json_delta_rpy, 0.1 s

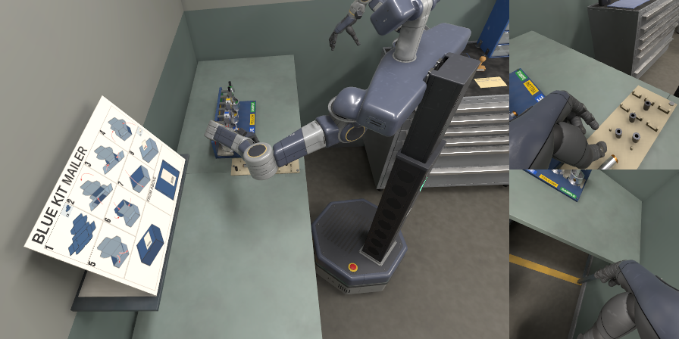R 421 -366 242, -23 -11 -97, 87 41 -26, 96, tips 15 -12 123, 21 106 124, 4 106 125, -13 107 122, -28 104 102. L 429 291 63, -44 -6 -90, -23 97 5, 10, tips 15 -29 125, 15 -64 125, 7 -43 75, -10 -40 66, -22 -39 60. Base. Camera -249 936 1074, 47 -43 -77, -75 -66 -9

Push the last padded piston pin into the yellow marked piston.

{"left": {"position": {"x": 12.4, "y": 19.4, "z": -0.7}, "rotation": {"roll": -0.6, "pitch": 0.6, "yaw": 5.2}, "grip": 0.09}}
